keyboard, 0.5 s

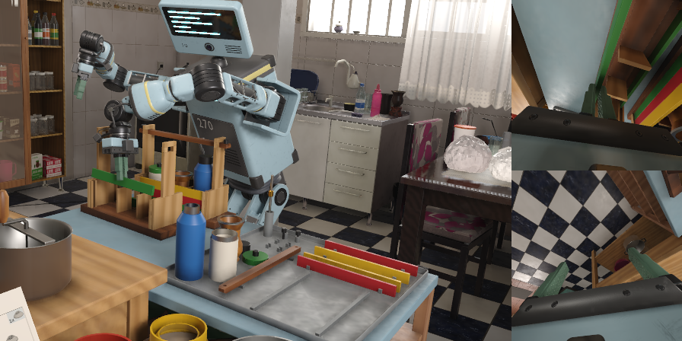R -669 261 2141, -22 97 -9, 38 0 -93, 110. L -393 459 1699, 13 95 -28, 58 16 80, 7. Base. Camera 1397, 2 23 97, 100 -7 0

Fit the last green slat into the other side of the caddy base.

L> d3 f13 w1 x7
